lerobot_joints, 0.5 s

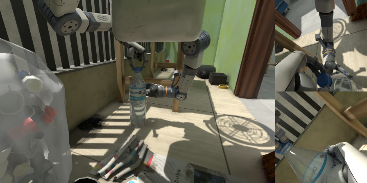R joints -38 -2 32 56 144 -83 -63, 155 -219 209, 68 74 0, 74 -68 1, 76, tips 15 2 125, 21 92 126, 4 93 125, -13 92 122, -28 93 108. L joints 53 -19 -88 77 84 -76 -59, 155 -219 322, 0 1 -100, 87 48 1, 24, tips 15 -27 124, 23 -67 125, 6 -66 125, -10 -43 56, -22 -41 51. Torso joints 55. Camera -92 381 427, 36 -87 -33, -93 -38 -1
{"right_j1.pos": -37.5, "right_j2.pos": -1.9, "right_j3.pos": 32.3, "right_j4.pos": 56.3, "right_j5.pos": 143.8, "right_j6.pos": -82.5, "right_j7.pos": -63.0, "right_grip.pos": 79, "right_thumb_x.pos": 14.9, "right_thumb_y.pos": 1.7, "right_thumb_z.pos": 124.7, "right_index_x.pos": 21.0, "right_index_y.pos": 92.2, "right_index_z.pos": 125.7, "right_middle_x.pos": 3.9, "right_middle_y.pos": 92.7, "right_middle_z.pos": 125.3, "right_ring_x.pos": -12.7, "right_ring_y.pos": 92.2, "right_ring_z.pos": 121.8, "right_little_x.pos": -27.9, "right_little_y.pos": 92.8, "right_little_z.pos": 107.9, "left_j1.pos": 52.6, "left_j2.pos": -19.4, "left_j3.pos": -88.3, "left_j4.pos": 77.3, "left_j5.pos": 83.7, "left_j6.pos": -75.8, "left_j7.pos": -58.9, "left_grip.pos": 26, "left_thumb_x.pos": 15.5, "left_thumb_y.pos": -27.2, "left_thumb_z.pos": 124.0, "left_index_x.pos": 23.5, "left_index_y.pos": -67.0, "left_index_z.pos": 125.0, "left_middle_x.pos": 5.6, "left_middle_y.pos": -66.3, "left_middle_z.pos": 124.6, "left_ring_x.pos": -9.8, "left_ring_y.pos": -42.5, "left_ring_z.pos": 55.8, "left_little_x.pos": -22.0, "left_little_y.pos": -41.5, "left_little_z.pos": 50.9, "t1.pos": 54.7}

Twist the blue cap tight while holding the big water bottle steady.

{"right_j1.pos": -37.4, "right_j2.pos": -1.8, "right_j3.pos": 32.3, "right_j4.pos": 56.1, "right_j5.pos": 143.8, "right_j6.pos": -82.5, "right_j7.pos": -62.9, "right_grip.pos": 63, "right_thumb_x.pos": 14.2, "right_thumb_y.pos": 18.7, "right_thumb_z.pos": 124.7, "right_index_x.pos": 20.1, "right_index_y.pos": 84.3, "right_index_z.pos": 126.1, "right_middle_x.pos": 4.0, "right_middle_y.pos": 88.8, "right_middle_z.pos": 125.3, "right_ring_x.pos": -12.6, "right_ring_y.pos": 88.2, "right_ring_z.pos": 122.4, "right_little_x.pos": -27.9, "right_little_y.pos": 92.1, "right_little_z.pos": 108.7, "left_j1.pos": 52.7, "left_j2.pos": -19.4, "left_j3.pos": -88.3, "left_j4.pos": 77.7, "left_j5.pos": 83.6, "left_j6.pos": -75.9, "left_j7.pos": -58.5, "left_grip.pos": 38, "left_thumb_x.pos": 15.3, "left_thumb_y.pos": -19.8, "left_thumb_z.pos": 124.4, "left_index_x.pos": 23.6, "left_index_y.pos": -73.4, "left_index_z.pos": 125.4, "left_middle_x.pos": 5.6, "left_middle_y.pos": -73.3, "left_middle_z.pos": 125.0, "left_ring_x.pos": -9.7, "left_ring_y.pos": -41.5, "left_ring_z.pos": 57.8, "left_little_x.pos": -21.4, "left_little_y.pos": -40.4, "left_little_z.pos": 51.7, "t1.pos": 54.8}
